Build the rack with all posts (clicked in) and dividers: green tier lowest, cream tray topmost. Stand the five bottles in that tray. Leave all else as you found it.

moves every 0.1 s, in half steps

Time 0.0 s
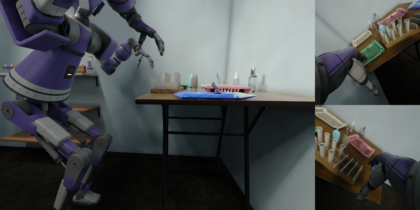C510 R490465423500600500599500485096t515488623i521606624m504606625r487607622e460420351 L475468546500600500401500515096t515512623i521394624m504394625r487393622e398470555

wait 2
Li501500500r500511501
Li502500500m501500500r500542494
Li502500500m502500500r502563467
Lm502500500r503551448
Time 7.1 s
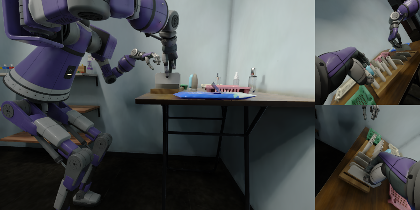C510 R513488420500600500527500596000t515539624i524554626m506554625r490542556e459447343 L497471503545582465436557551040t515480624i524425625m506426625r490460566e402488546

R561420479500528500500e511450515
R561422479500530500500e510452518
R557430481500528500500
R546442485499522498500
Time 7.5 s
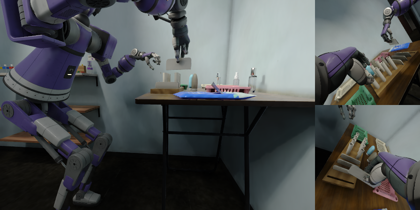C510 R526472416500600500545500589000t515539624i524554626m506554625r490542556e461437347 L497471503545582465436557551040t515480624i524425625m506426625r490460566e402488546

R532460489499516498500
R517476493
R506492498500504500500
R500500500
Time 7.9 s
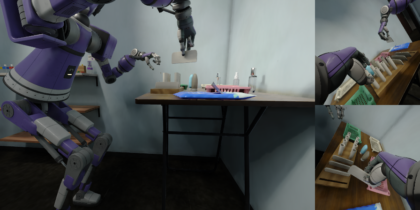C510 R530467415500600500552500585000t515539624i524554626m506554625r490542556e462434349 L497471503545582465436557551040t515480624i524425625m506426625r490460566e402488546

hold
B500500501
B502500510
B506501527
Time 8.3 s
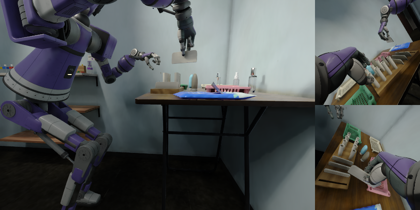C510 R530467417500600500551500586000t515539624i524554626m506554625r490542556e463434350 L496471505546582465435557550040t515480624i524425625m506426625r490460566e401488546

B510501546
B512502558
B512502560
B512502556
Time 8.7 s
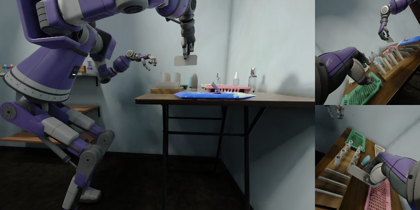C510 R537467442500600500536500593000t515539624i524554626m506554625r490542556e480434364 L489471524551582473428557539040t515480624i524425625m506426625r490460566e389488549

B509501542
B505501523
B501500508
B500500501
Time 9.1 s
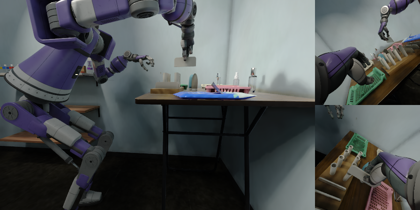C510 R538467452500600500530500595000t515539624i524554626m506554625r490542556e488434373 L485471531552582476426557534040t515480624i524425625m506426625r490460566e383488549

B500500502
B501500504
B501500506
B502500508
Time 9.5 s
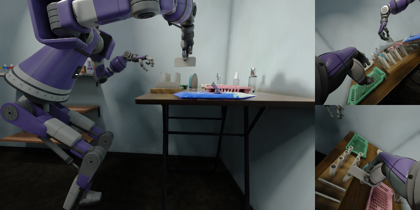C510 R538467454500600500529500596000t515539624i524554626m506554625r490542556e489434374 L484471532552582477425557533040t515480624i524425625m506426625r490460566e382488549

B502500510
B502501511
B502501512
B503500513
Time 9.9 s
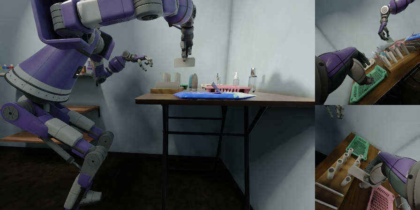C510 R539467459500600500526500597000t515539624i524554626m506554625r490542556e492434377 L482471535553582479424557531040t515480624i524425625m506426625r490460566e379488549

B503500514
Rt503517494i497489496r500501500 B503500515
B503501516
B504501517
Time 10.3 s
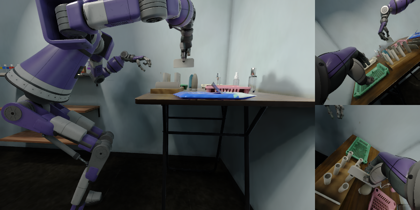C510 R539467466500600500522500598000t515539624i523554626m506554625r490543556e496434382 L479471540554582481423557528040t515480624i524425625m506426625r490460566e376488549

B504500518
B504500519
B504500518
B504501518
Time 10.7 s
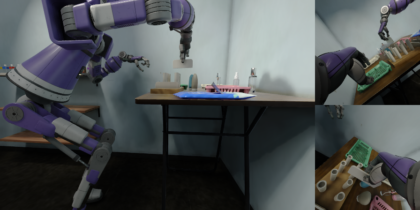C510 R539467475500600500517500599000t515539624i523554626m506554625r490543556e500434388 L475471545555582484422557523040t515480624i524425625m506426625r490460566e372488549

B504501519
B504501519
B504500518
B503500518
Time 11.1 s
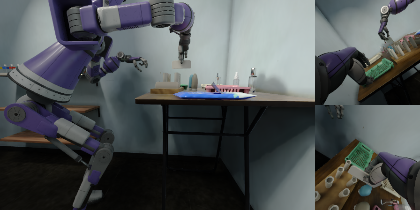C510 R538467483500600500511500599000t515539624i523554626m506554625r490543556e504434395 L471471550556582487420557519040t515480624i524425625m506426625r490460566e368488549

B503500517
B503501517
Rt503518493m500493497 B504501516
B503500515
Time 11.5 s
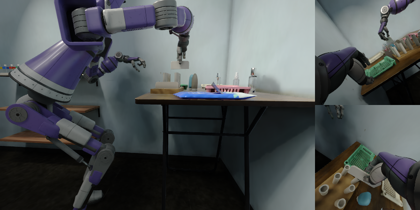C510 R537467491500600500507500600000t515539624i523554626m507554625r490543556e507434401 L467471554556582490420557515040t515480624i524425625m506426625r490460566e364488548

B503500514
B503500513
B503500511
B502500510
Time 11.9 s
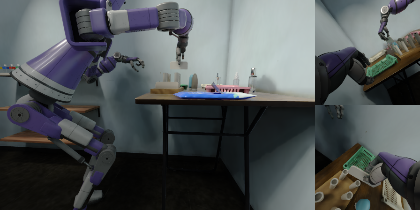C510 R537467497500600500503500600000t515539624i523553626m507554625r490543556e510434406 L464471557557582492419557512040t515480624i524425625m506426625r490460566e361488547

B501500509
B501500508
B501501506
B501501504
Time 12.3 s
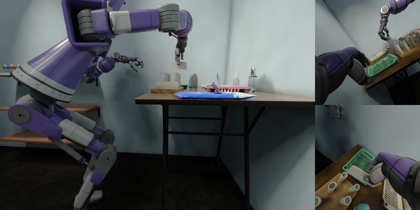C510 R536467500500600500501500600000t515539624i523553626m507554625r490543556e511434409 L462471559557582493419557511040t515480624i524425625m506426625r490460566e359488547

B501500503
hold
hold
hold
hold
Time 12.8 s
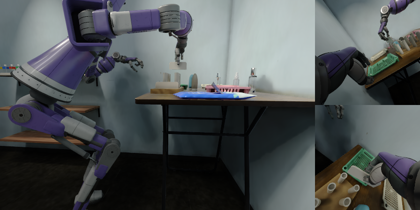C510 R536467500500600500501500600000t515539624i523553626m507554625r490543556e512434409 L461471559557582493419557511040t515480624i524425625m506426625r490460566e358488547

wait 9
Rt504518494m498492496
hold
hold
hold
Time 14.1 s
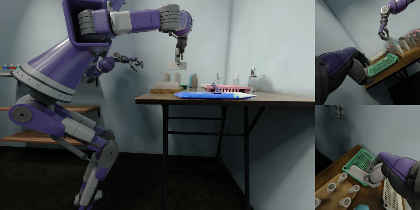C510 R536467500500600500501500600000t515539624i523554626m505554625r490543556e512434409 L461471559557582493419557511040t515480624i524425625m506426625r490460566e358488547

hold
hold
R521508498500512500500 L522500500500504500500
R542516496500524500500 L545500499500510500500
R559528495500532500500 L575500497500516500500
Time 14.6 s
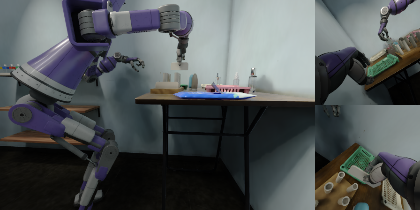C510 R540468500500600500509500600000t515539624i523554626m505554625r490543556e512435409 L465471559557582491419557513040t515480624i524425625m506425625r490460566e360486549

R496498500500498500500 L500500500500500500500
hold
hold
hold
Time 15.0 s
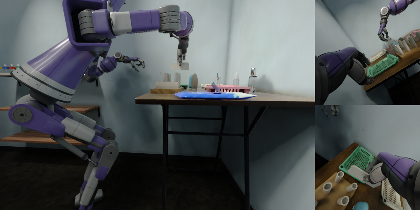C510 R539468500500600500508500600000t515539624i523554626m505554625r490543556e512435409 L465471559557582491419557513040t515480624i524425625m506425625r490460566e360486549

hold
hold
B503497505
B510491514
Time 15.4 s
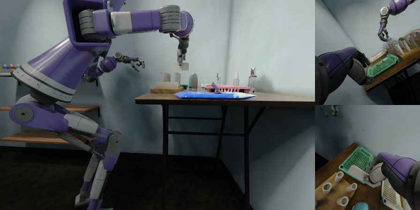C510 R540468501500600500507500600000t515539624i523554626m505554625r490543556e512435410 L465471560557582492419557512040t515480624i524425625m506425625r490460566e360486549

B520483526
B528476536
B535471545
B538469549
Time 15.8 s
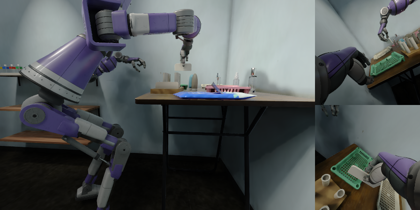C510 R547468512500600500496500600000t515539624i523554626m505554625r490543556e528435417 L467471562557582498418557503040t515480624i524425625m506425625r490460566e363486542

B540468552
B538469550
B534472545
B528476537
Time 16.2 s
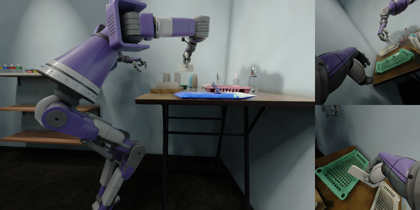C510 R555468527500600500483500598000t515539624i523554626m505554625r490543556e549435431 L469471566557582506418557492040t515480624i524425625m506425625r490460566e369486531

B520483526
Rt503517493i498489495m500493497 B510492514
hold
hold
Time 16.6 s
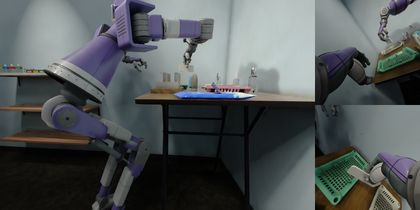C510 R557468532500600500479500598000t515539624i524553625m506555626r490543556e556435437 L469471567557582508419557489040t515480624i524425625m506425625r490460566e371486527

hold
hold
hold
hold
R498502501
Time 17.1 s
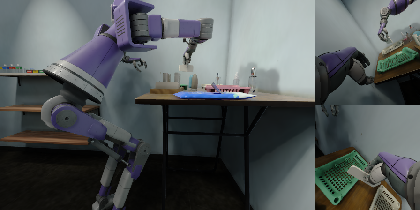C510 R557468531500600500479500598000t515539624i524553625m506555626r490543556e556435437 L469471567557582508419557489040t515480624i524425625m506425625r490460566e371486528

R491512510500504500500
R479524524500508500500
R467540540500514500500
R456552551500518500500
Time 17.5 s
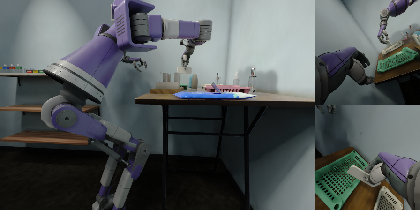C510 R553473536500600500485500599000t515539624i524553625m506555626r490543556e555437440 L469471567557582508419557489040t515480624i524425625m506425625r490460566e371486528

R452556557500520500500
R450560557500520500500e479512548
R452558557502520499500i497490496m500492496e476512551
R455556553502518499500e473514550
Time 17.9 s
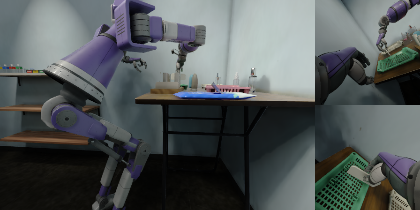C510 R543485548500600499499501600000t515539624i524553625m506555626r490543556e551440450 L469471567557582508419557489040t515480624i524425625m506425625r490460566e371486528

R470548536502512499500
R484540518500506500500
R495526504
R500512500
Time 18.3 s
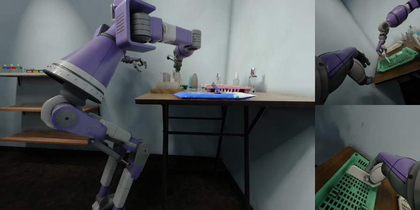C510 R538493553500600500505500600000t515539624i523554626m506554626r490543556e548443455 L469471567557582508419557489040t515480624i524425625m506425625r490460566e371486528

R500508500
hold
hold
hold
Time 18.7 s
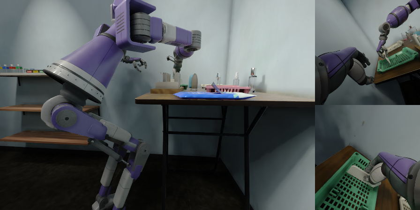C510 R538494553500600500505500600000t515539624i523554626m506554626r490543556e548444455 L469471567557582508419557489040t515480624i524425625m506425625r490460566e371486528

R500500500502502499500
R500500500506506498500
R499500498507508497500
R499500498509508496500
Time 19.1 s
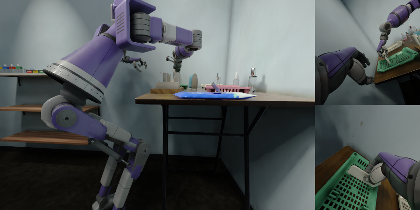C510 R538494553501600503509496600000t515539624i523554626m506554626r490543556e549444453 L469471567557582508419557489040t515480624i524425625m506425625r490460566e371486527

R499500498509508496500
R498502501
R500504500
R500508500
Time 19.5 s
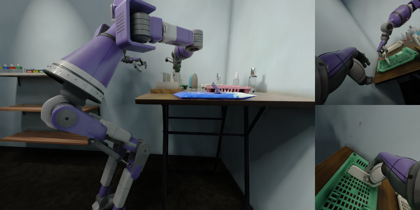C510 R538495553503600507511493599000t515539624i523554626m506554626r490543556e549444452 L469471567557582508419557489040t515480624i524425625m506425625r490460566e371486527

R500510500
R500512500
R500512500
R500512500
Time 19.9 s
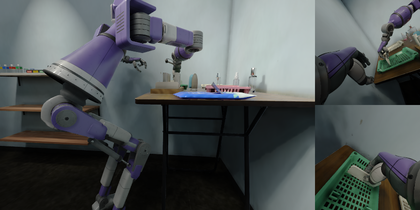C510 R538497553503600507511493599000t515539624i523554626m506554626r490543556e549445452 L469471567557582508419557489040t515480624i524425625m506425625r490460566e371486527

R500512500
R500514500
R500516500
R500516500e500500500
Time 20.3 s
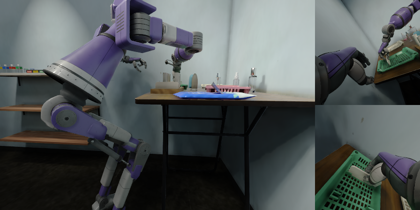C510 R538500553503600507511493599000t515539624i523554626m506554625r490543556e549447452 L469471567557582508419557489040t515480624i524425625m506425625r490460566e371486527

R502514499
R500514500
hold
hold
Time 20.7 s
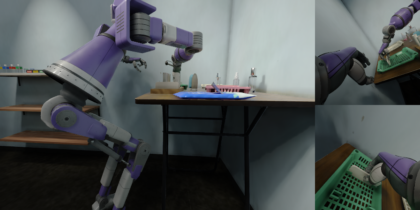C510 R538501553503600507511493599000t515539624i523554626m506554625r490543556e549446452 L469471567557582508419557489040t515480624i524425625m506425625r490460566e371486528

hold
R500506500500500500500t502510497i499494498m500495498 L520500496
R500504500t500502500i500499500m500499500 L542500491
R500502500t500499500i500501500m500501500 L567502485500498500500
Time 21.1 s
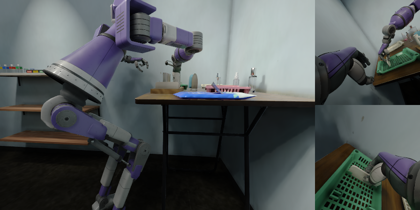C510 R538501553503600507512492599001t515538625i524554626m507555626r490543556e549446452 L474471566557582508419557489040t515480624i524425625m506425625r490460566e372485530

R500496500t500499500i500502500m500502500 L586502482
R500478500t500498499i500502499m500502499 L595500478500498500500
R502456495t500498500i500502500m500503500 L593500479
R508440466500498500500t500493500i500507500m500507500r500499503 L573500483499498498500
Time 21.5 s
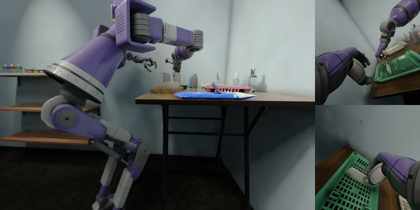C510 R538495552503600507511493599007t515536624i524557626m506558625r490543556e550444452 L493471562556582508418557488040t515480624i524425625m506425625r490460566e377474542

R514438436498494501500t500491500i500510500m500509500r500498506 L551500487
R517446411496490502500r500497507e536466416 L527498491
R520454401494488502500r500499505e533470408
R521458394494488502500i500501500r500500504e528476406 L500500500
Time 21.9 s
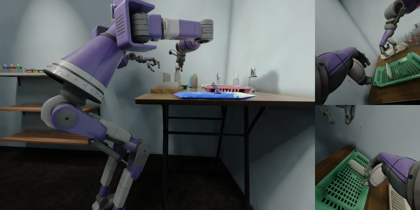C510 R542484533502600505505495600023t515528624i524566625m507566625r490540563e557438436 L497471560557582509419557487040t515480624i524425625m506425625r490460566e380470547

R520460397493488503500e522482402
R521458398494488502500r500500502e514484410
R519462404494488502500e509488412
R516468420494490502500
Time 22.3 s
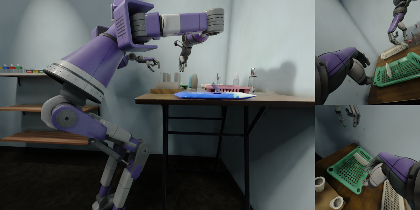C510 R546476513501600502497498600024t515527624i524566625m507566625r490541566e560435417 L497471560557582508419557487040t515480624i524425625m506425625r490460566e380470547

R512478441494492502500
R507488469
hold
hold
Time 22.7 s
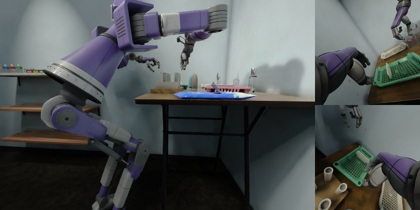C510 R547474507500600500494500600024t515527624i524566625m507566625r490541566e560434410 L497471560557582509419557487040t515480624i524425625m506425625r490460566e380470547

hold
Re502514504
Re503536507
Re503556512
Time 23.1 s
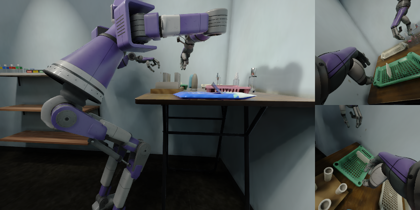C510 R547474507500600500494500600024t515527624i524566625m507566625r490541566e561437410 L497471560557582509419557487040t515480624i524425625m506425625r490460566e380470547

Re501564517
Re499566518
Re496568521
Re492568527
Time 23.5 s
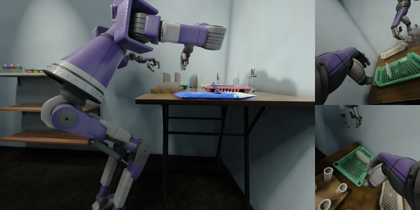C510 R547474507500600500494500600024t515527624i524566625m507566625r490541566e560451414 L497471560557582509419557487040t515480624i524425625m506425625r490460566e380470547

Re488566529
Re484566535
Re479566539
Re475564543
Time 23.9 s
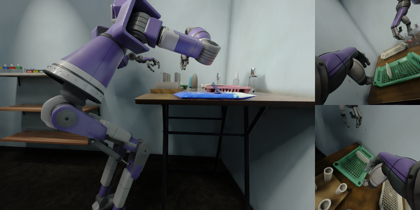C510 R547474507500600500494500600024t515527624i524566625m506566625r490541566e557465421 L497471560557582509419557487040t515480624i524425625m506425625r490460566e380470547

Re470562547
Re469552545
hold
hold
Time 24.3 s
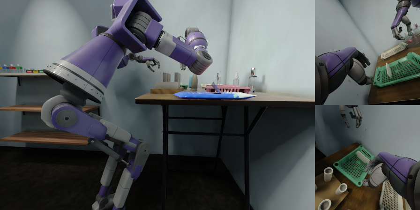C510 R547474507500600500494500600024t515527624i524566625m507566625r490541566e552475429 L497471560557582509419557487040t515480624i524425625m506425625r490460566e380470547

hold
R500498500
R500492500 L500494500
R500482500e496486502 L500482500e501482502
R500470500e496470500 L500468500502500499500e498464501
